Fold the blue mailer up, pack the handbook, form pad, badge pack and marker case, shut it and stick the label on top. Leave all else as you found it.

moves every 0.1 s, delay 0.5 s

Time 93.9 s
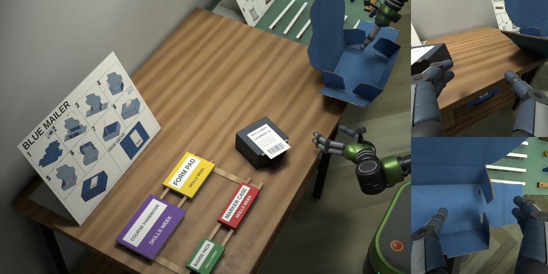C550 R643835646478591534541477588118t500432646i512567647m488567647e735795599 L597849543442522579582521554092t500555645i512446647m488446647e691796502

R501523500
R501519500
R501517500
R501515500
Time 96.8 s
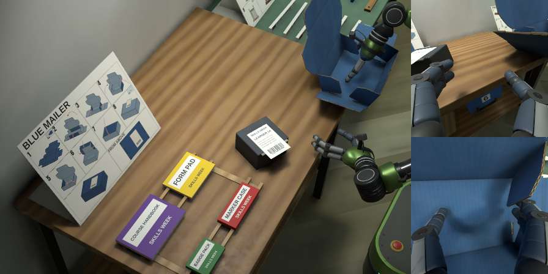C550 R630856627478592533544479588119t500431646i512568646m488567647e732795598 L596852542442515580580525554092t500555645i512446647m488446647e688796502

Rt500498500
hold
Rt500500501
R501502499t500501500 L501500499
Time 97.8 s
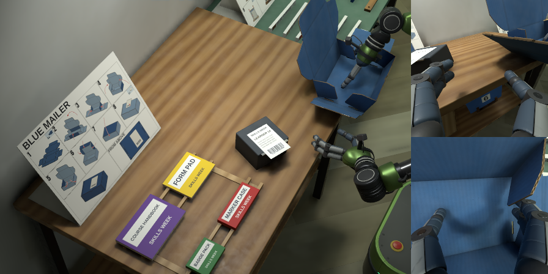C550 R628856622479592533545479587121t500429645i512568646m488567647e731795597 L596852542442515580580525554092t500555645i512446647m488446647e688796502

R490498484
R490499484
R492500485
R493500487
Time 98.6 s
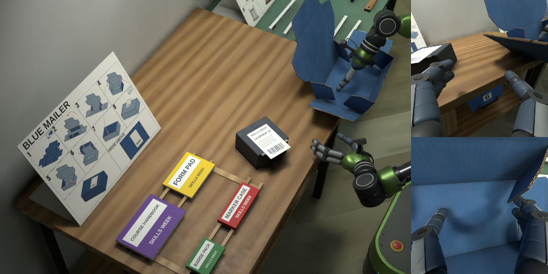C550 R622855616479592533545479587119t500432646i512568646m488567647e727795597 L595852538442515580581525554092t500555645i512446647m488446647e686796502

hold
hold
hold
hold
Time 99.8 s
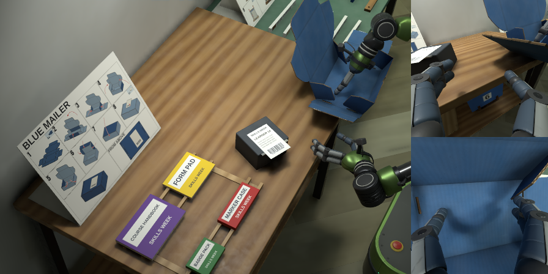C550 R620855612479592533545479587118t500432646i512567647m488567647e725794597 L595852538442515580581525554092t500555645i512446647m488446647e686796502

R493500480500499500500i500501500
R492500481500499500500
R491500483
R490499485
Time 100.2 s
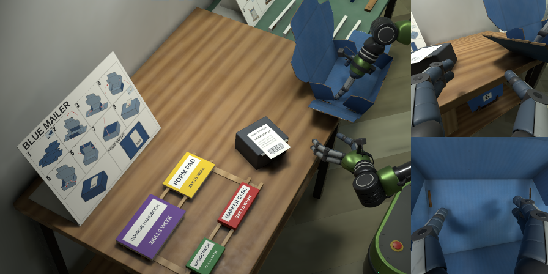C550 R619855606477591533540478589118t500432646i512566647m488567647e725794596 L595852538442515580581525554092t500555645i512446647m488446647e686796502

R490500487
R490499488
R490500488t500499499
R490500488
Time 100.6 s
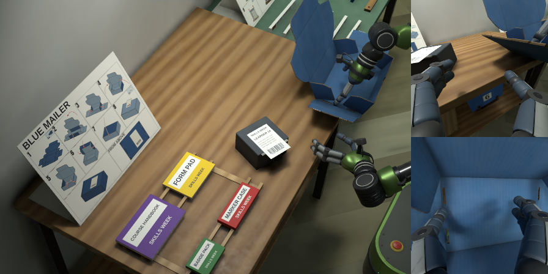C550 R616855600477591533539478589118t500432646i512568646m488567647e723794595 L595852538442515580581525554092t500555645i512446647m488446647e686796502

R490500488
R491499489
R492499490t500499500
hold
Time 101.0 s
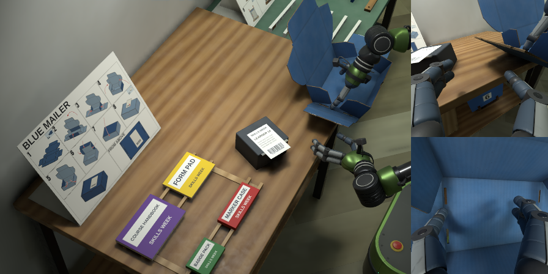C550 R612855596477591533539478589118t500432646i512568646m488567647e719793594 L595852538442515580581525554092t500555645i512446647m488446647e686796502

Rt500499500
Rt500499500
hold
hold
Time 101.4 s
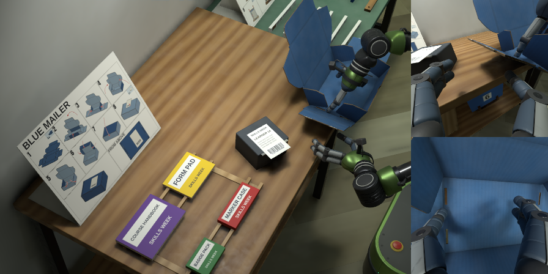C550 R609855592477591533539478589118t500432645i512568646m488567647e715792593 L595852538442515580581525554092t500555645i512446647m488446647e686796502

hold
R504498506t500504500i500495500m500496500 L502498503
R507497512t500512500i500488500m500488500 L503497505
R511496518t500512500i500488500m500488500 L505495507500499501500
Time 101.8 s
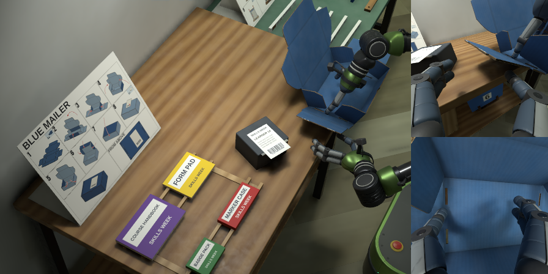C550 R609855592477591533539478589119t500432645i512568646m488567647e714792593 L595852538442515580581525554092t500555645i512446647m488446647e686796502

R513497521499501500500t500512500i500488500m500488500 L506495507
R515498523498501501500t500511500i500488500m500488500 L506495507
R514499524497502502500t500501500i500499500m500499500 L505496506
R515500524496503502500t500508500i500494500m500494500 L503497505
R514501524495503503500t500503500
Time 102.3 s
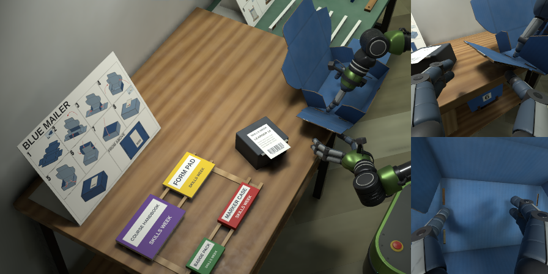C550 R609855593477591533539478589104t500439646i512560647m488560647e715792593 L595852539442515580581525554092t500555645i512446647m488446647e687796502

R514501524495503503500t500504500
R514502524495503503500t500503500 L501499500
R514501524495503503500t500514499i500490500m500490500
R514502524495503502500t500502500i500498500m500498500
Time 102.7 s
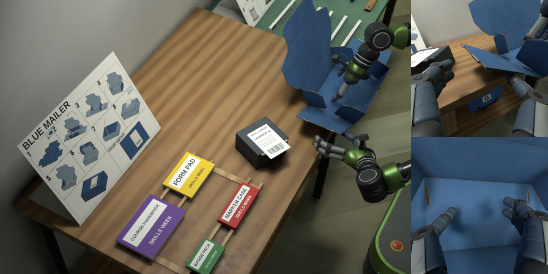C550 R614855600476592531540480589085t500448646i512550647m488551647e720793595 L597850541441515579580525555092t500555645i512446647m488446647e689796502

R512504521496503502500t500506500i500494500m500494500
R510508517497503502500t500495500i500503500m500503500
R507511511
R505514507499501501500
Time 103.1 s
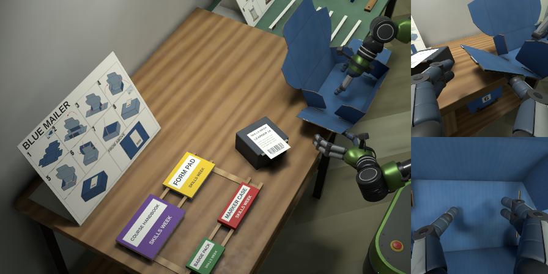C550 R618855608474593526544487589072t500456646i512545647m488545647e726794597 L597850541441514579580525555092t500555645i512446647m488446647e690796502

R503515503
R502514501
R502514501
Rt500498501
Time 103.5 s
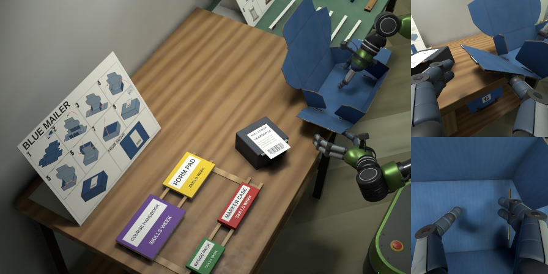C550 R621857614473593523547491588067t500458646i512542647m488542647e728795597 L597850541441514579580525555092t500555645i512446647m488446647e690796502

hold
hold
Rt500497502
Rt500496502
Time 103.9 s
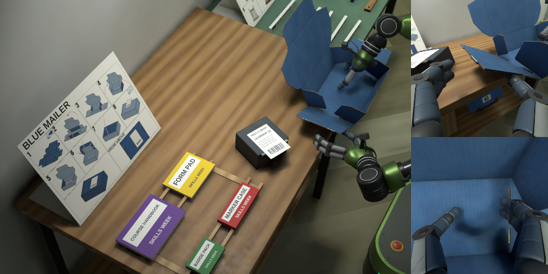C550 R621859614471593522547494588070t500456645i512544647m488544647e729795598 L597850541441514579580526555092t500555645i512446647m488446647e690796502

hold
hold
Rt500495501 L499500501
L498501501
Rt500494501m500500501
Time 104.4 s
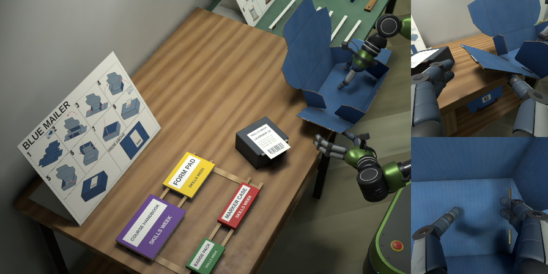C550 R621859614470593521547495588070t500457645i512544647m488544646e729795598 L597850541441514580580526555092t500555645i512446647m488446647e690796502

hold
L499500501
Rt500494501
L499500501
Rm500501501
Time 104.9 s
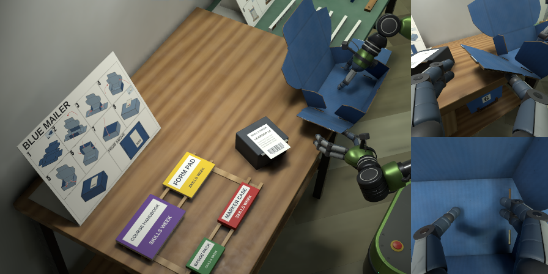C550 R622859615470593521547495588070t500456645i512544647m488544646e729795598 L597850541441514579580526555092t500555645i512446647m488446647e690796502

Rt500493501 L500497503498500497500t500491500i500508500m500508500
L500491508496499492500t500488500i500511500m500511500
Rm500502500 L501484514493499486500t500488500i500511500m500511500
L501478519492498482500t500488500i500511500m500512500
Rt500492501 L501474524491498479500t500499500i500501500m500501500
L501473528492498478500t500492499i500506499m500506499
L502475531492498478500t500483497i500513498m500513498
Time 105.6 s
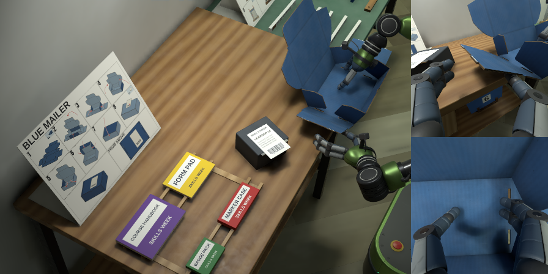C550 R622859615470593521547495588071t500456645i512544647m488543647e729795598 L597850541441515579580525555090t500554645i512447647m488447647e690796502

Rm500503500 L502477533494498477500t500472493i500522496m500521496
L504481535495498477500t500474493i500522496m500522496
Rt500492501 L506484537496499476500t500511503i500496502m500495502
L508489537497499476500t500524506
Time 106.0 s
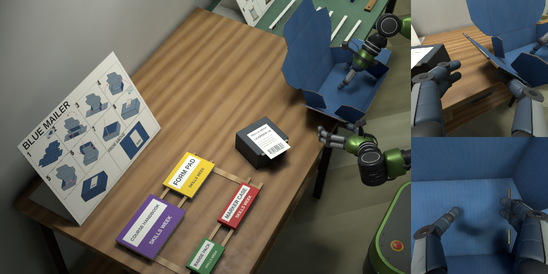C550 R622859615470593521547495588071t500456646i512544647m488543647e729795598 L598845546444531577582516554063t500540645i512459647m488460647e695795502

Rt500491501m500503501 L509495536498499476500t500529506i500487503m500487503
L509501533499499476500t500519502
Rt500491500m500504501 L508506530499499476500
L508510527499499476500
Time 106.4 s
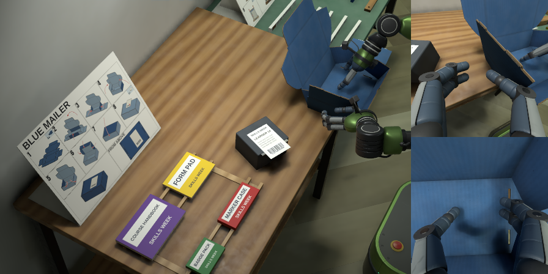C550 R622859615470593521547495588071t500455646i512544647m488543646e729795598 L599838556452550572583501555022t500516640i512477644m488477644e695795500

L508514525499499476500t500503500
Rm500504500 L508516522499499477500t500501500
Rt500490500 L507517519499499478500t500500499
L505515514500499483500t500498499
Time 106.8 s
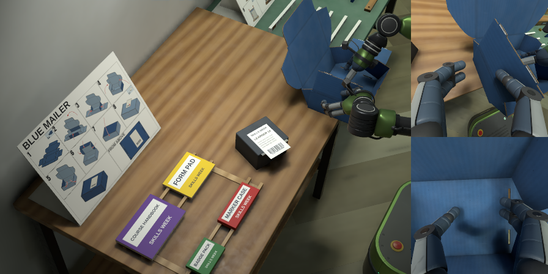C550 R622859615470593521547496588071t500455646i512544647m488544647e729795598 L602835566465563570580482557057t500540646i512467647m488467647e691796499

Rm500504500 Lt500498499
Lt500497500
Lt500497500
Rm500505500 Lt500496500
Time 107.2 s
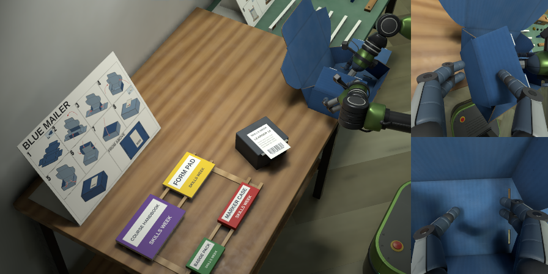C550 R622859615470593521547495588071t500455646i512544647m488544647e729795598 L605840575483571568571461558059t500543646i512466647m488466647e683796501

Rt500490500 L499502501499500500500t500496500
Lt500495500
Lt500495500
Rm500503501 Lt500495500
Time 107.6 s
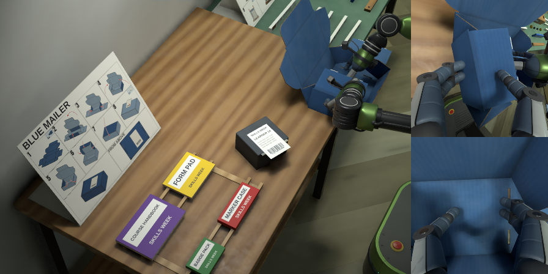C550 R622859615470593521547495588072t500455645i512544647m488544646e729795598 L607842577492573568566453558057t500540645i512466647m488466647e680796502

Lt500495500
L498502499500500500500t500498500i500501500m500501500
L497503497502501499500t500494499i500505499m500505499
Rt500491501m500502501 L495504496503502499500t500488497i500510498m500510498
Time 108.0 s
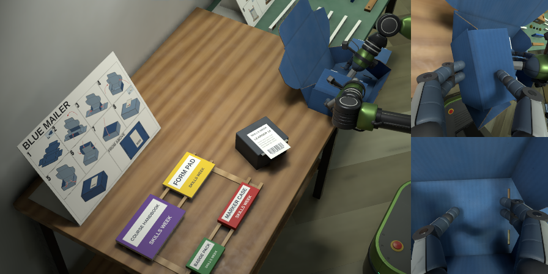C550 R622859615470593521547495588073t500454645i512544647m488545646e729795598 L607842578492573568566453558055t500538645i512466647m488466647e680796502

L495504495504502498500t500482496i500514497m500514497
L495505495504503498500t500499501i500498501m500498501
Rm500502500 L495505495504503498500t500505502
L495505496503503498500t500509503
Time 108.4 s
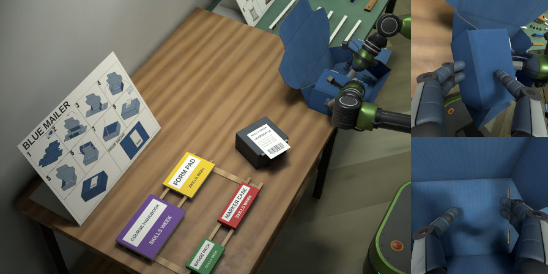C550 R622859615470593521547495588073t500454645i512544647m488545647e729795598 L607842578492573568566452558053t500537646i512466647m488466647e680796502

Rm500501500 Lt500507502
Lt500506501
Rt500490500
hold
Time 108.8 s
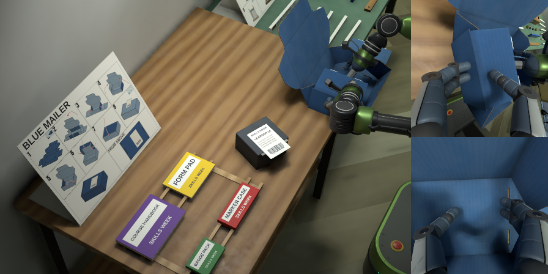C550 R622859615470593521547495588073t500455646i512544647m488545647e729795598 L606843576495570571566449555032t500525643i512477645m488476645e678796503

hold
Rm500501500 Lt500501500
Rm500500501 L500499500500499503500t500510500i500491500m500491500
Rm500499500 L500495500499499507500t500512500i500490500m500490500
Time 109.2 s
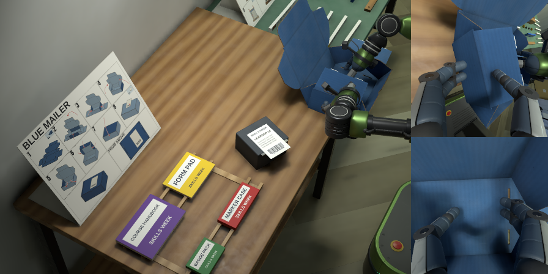C550 R622859615470593521547495588072t500455646i512544647m488546647e729795598 L605844575498568573566446552047t500533646i512469647m488469647e675795503

L500490499499498513500t500512500
L500486498499498518500t500508499
L500483495499498521500
L500481492499498523500t500502499
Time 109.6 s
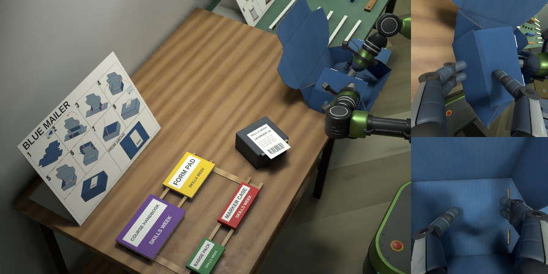C550 R622859615470593521547495588073t500455645i512544647m488545647e729795598 L605844575498568573566446552049t500535646i512469647m488469647e675795503

L499481487499497523500t500499500
L498482483499497524500t500498500
Rt500491501 L497484478499497524500t500497500
L495485474499497524500t500497500
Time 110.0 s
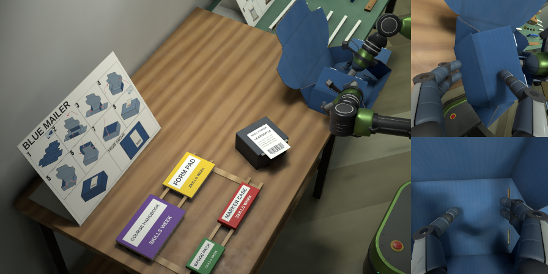C550 R622859615470593521547495588073t500454645i512544647m488545646e729795598 L605841575490568573571453553070t500547646i512460647m488459647e679796502

L494488470499496523500
L493491467499496522500t500498501
Rm500499501 L492495464498495520500
L491499463498495518500t500498501
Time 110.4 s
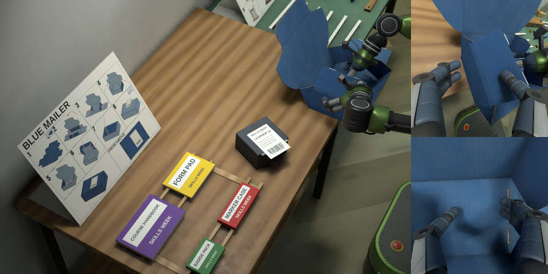C550 R622859615470593521547495588073t500454645i512544647m488545646e729795598 L605835571472564572579472555071t500547645i512459647m488459647e689796500

L490504463497494515500t500499500
R501513499m500499500 L490509464498494513500
L490511467498494511500
Rm500498500 L491512472498495508500
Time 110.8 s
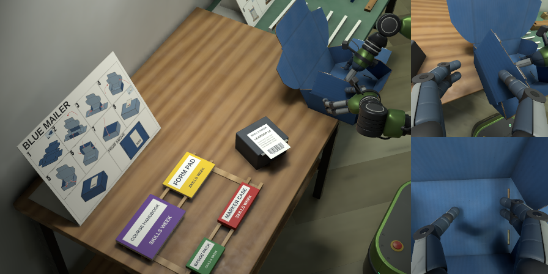C550 R622859615470593521547496588073t500454646i512544647m488545646e729795598 L602830561452553570581495559067t500543645i512459647m488459647e700794499

L493509480498497506500
Rt500492500 L495506488499498503500
hold
hold
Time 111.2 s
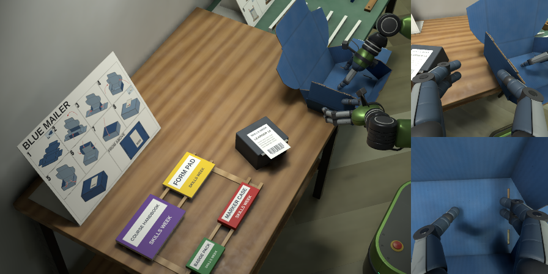C550 R622859615470593521547495588073t500454646i512544647m488545647e729795598 L600831551441546566578508563066t500542646i512459647m488459647e704794501

hold
hold
hold
hold
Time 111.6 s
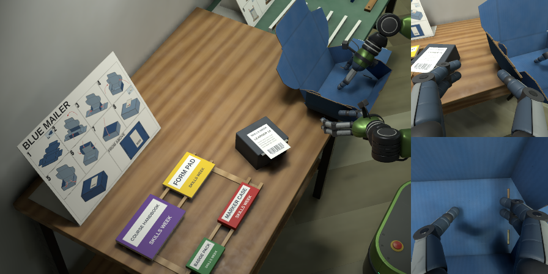C550 R622859615470593521547496588073t500454646i512544647m488545647e729795598 L597833544435542563574515565066t500542646i512459647m488459647e705793503

Rt500493500
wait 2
R501503499t500483500i500509500m500507501 L499501500
R501492498502500498500t500472498i500517500m500518500
R501479497t500462495i500522500m500531499
R500465497501500500500t500468493i500523499m500522499
R501455497t500490499i500515499m500512499
R503453498t500504503m500503500
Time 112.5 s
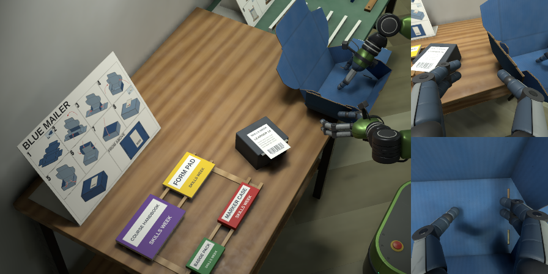C550 R622859615470593521547495588074t500454645i512545647m488545647e729795598 L597834543435542563574515566066t500542646i512459647m488459647e705793503

R503454498500500501500t500509505i500502500
R502457499498501500500t500507503
R501465501489508497500
R502474505479516493500
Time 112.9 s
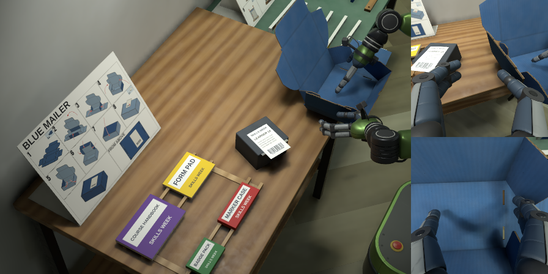C550 R621853614471593522547494588126t500416641i512569647m488572646e730795598 L596834543435543563574515566066t500542646i512459647m488459647e705794503

R503482508472523491500
R504486509468526489500
R506489510467527489500 L501500500
R506490511466527489500
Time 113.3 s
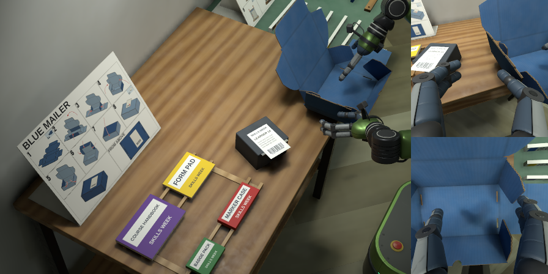C550 R622838614471594520548496588126t500425645i512574646m488574647e730795598 L597834543435542563574515566066t500542646i512459647m488459647e705793503

R507493512465527489500
R508495513465526489500
R509497513465526489500
R510499513465526490500
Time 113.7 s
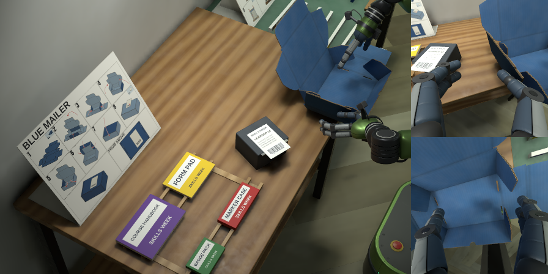C550 R623833615482598499566513574126t500425646i512574646m488574647e726794600 L597834543435542563574515566066t500542646i512459647m488459647e705793503

R510500513465526490500
R510502512464526491500
R510504512464525491500
R511505511463525492500
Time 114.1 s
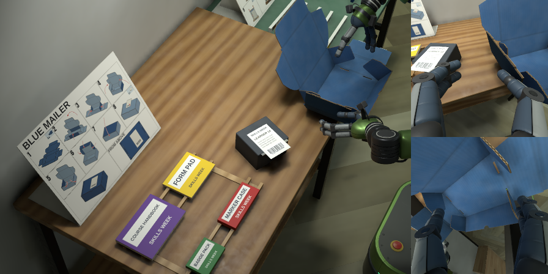C550 R626831619488592463588527539126t500425646i512574646m488574647e723793605 L597834543435542563574515566066t500542646i512459647m488459647e705793503

R511506511463524493500
R512507510463524494500
R512507509463524494500
R511508509463524495500
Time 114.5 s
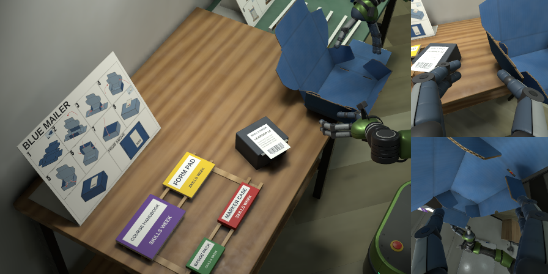C550 R628831622482573434596526503126t500425646i512574646m488574647e725793607 L597834543435542563574515566066t500542646i512459647m488459647e705793503

R511508508463523496500
R509509506466521497500
R504508500475515499500
R499507493
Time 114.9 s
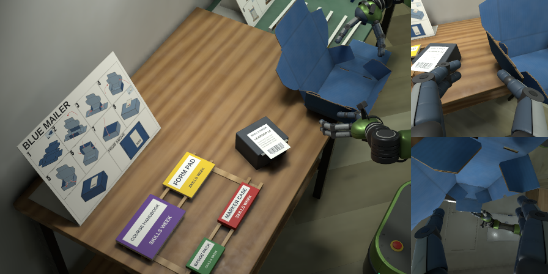C550 R631832624469549418595516473126t500425646i512574646m488574647e727794608 L597834543435542563574515566066t500542646i512459647m488459647e705793503

R496508490
R496509491
R498507494
hold
